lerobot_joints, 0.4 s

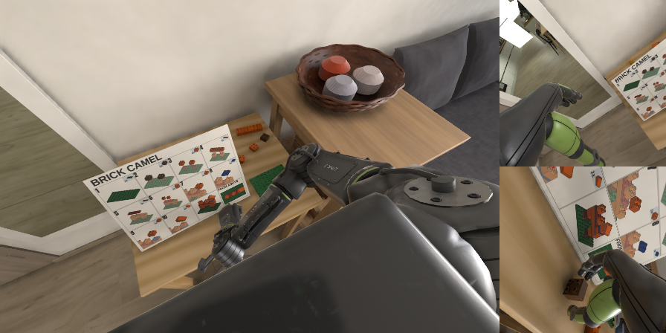R joints 46 15 -115 105 4 -106 92, 294 -86 727, 5 -48 -88, 99 12 0, 50, tips 15 14 124, 23 79 125, 6 79 125, -10 40 66, -22 39 60. L joints 59 116 -17 139 112 -77 38, 266 333 1215, 0 0 -100, -100 0 0, 96, tips 15 12 123, 21 -106 124, 4 -106 125, -13 -107 122, -28 -104 102. Torso joints 471. Base. Head -26 58. Camera 83 -28 1425, 48 -23 -85, -44 -90 0
{"right_j1.pos": 45.6, "right_j2.pos": 15.3, "right_j3.pos": -115.4, "right_j4.pos": 104.8, "right_j5.pos": 4.0, "right_j6.pos": -105.8, "right_j7.pos": 91.8, "right_grip.pos": 53, "right_thumb_x.pos": 14.9, "right_thumb_y.pos": 13.7, "right_thumb_z.pos": 124.2, "right_index_x.pos": 23.2, "right_index_y.pos": 79.1, "right_index_z.pos": 125.2, "right_middle_x.pos": 6.2, "right_middle_y.pos": 79.2, "right_middle_z.pos": 124.8, "right_ring_x.pos": -9.8, "right_ring_y.pos": 39.9, "right_ring_z.pos": 65.7, "right_little_x.pos": -21.6, "right_little_y.pos": 38.8, "right_little_z.pos": 59.9, "left_j1.pos": 59.3, "left_j2.pos": 115.6, "left_j3.pos": -16.6, "left_j4.pos": 138.8, "left_j5.pos": 111.5, "left_j6.pos": -77.4, "left_j7.pos": 37.7, "left_grip.pos": 100, "left_thumb_x.pos": 15.0, "left_thumb_y.pos": 12.0, "left_thumb_z.pos": 123.1, "left_index_x.pos": 21.1, "left_index_y.pos": -105.6, "left_index_z.pos": 124.2, "left_middle_x.pos": 4.0, "left_middle_y.pos": -106.2, "left_middle_z.pos": 125.3, "left_ring_x.pos": -12.6, "left_ring_y.pos": -106.9, "left_ring_z.pos": 121.5, "left_little_x.pos": -28.2, "left_little_y.pos": -104.4, "left_little_z.pos": 102.2, "t1.pos": 470.6, "forward.pos": 0.0, "left.pos": 0.0, "turn_left.pos": 0.0, "pan.pos": -25.9, "tilt.pos": 57.8}

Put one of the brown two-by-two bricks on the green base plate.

{"right_j1.pos": 45.2, "right_j2.pos": 14.9, "right_j3.pos": -115.3, "right_j4.pos": 103.7, "right_j5.pos": 3.8, "right_j6.pos": -105.8, "right_j7.pos": 92.0, "right_grip.pos": 40, "right_thumb_x.pos": 14.9, "right_thumb_y.pos": 20.3, "right_thumb_z.pos": 124.3, "right_index_x.pos": 23.7, "right_index_y.pos": 72.3, "right_index_z.pos": 125.2, "right_middle_x.pos": 6.1, "right_middle_y.pos": 73.3, "right_middle_z.pos": 124.8, "right_ring_x.pos": -9.9, "right_ring_y.pos": 39.8, "right_ring_z.pos": 65.7, "right_little_x.pos": -21.4, "right_little_y.pos": 38.8, "right_little_z.pos": 60.0, "left_j1.pos": 59.3, "left_j2.pos": 115.6, "left_j3.pos": -16.6, "left_j4.pos": 138.8, "left_j5.pos": 111.5, "left_j6.pos": -77.4, "left_j7.pos": 37.7, "left_grip.pos": 100, "left_thumb_x.pos": 15.0, "left_thumb_y.pos": 11.9, "left_thumb_z.pos": 123.1, "left_index_x.pos": 21.1, "left_index_y.pos": -105.6, "left_index_z.pos": 124.2, "left_middle_x.pos": 4.0, "left_middle_y.pos": -106.2, "left_middle_z.pos": 125.3, "left_ring_x.pos": -12.6, "left_ring_y.pos": -106.9, "left_ring_z.pos": 121.5, "left_little_x.pos": -28.2, "left_little_y.pos": -104.3, "left_little_z.pos": 102.2, "t1.pos": 470.6, "forward.pos": 0.0, "left.pos": 0.1, "turn_left.pos": 0.0, "pan.pos": -25.9, "tilt.pos": 57.8}
